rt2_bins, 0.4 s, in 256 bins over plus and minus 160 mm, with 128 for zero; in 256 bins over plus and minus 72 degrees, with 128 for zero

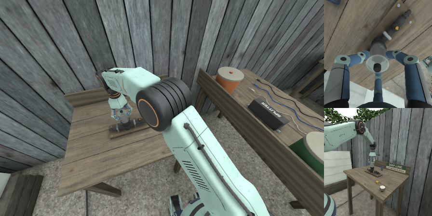R 497 391 158, 0 1 -100, -90 -44 0, 44, tips 0 -30 146, 25 14 146, -26 16 146. Base. Camera 50 202 700, 65 -7 -76, -10 -99 0

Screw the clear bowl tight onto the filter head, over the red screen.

0 128 128 123 128 128 128 202 128 128 128 128 128 128 128 128 128 128 128 128
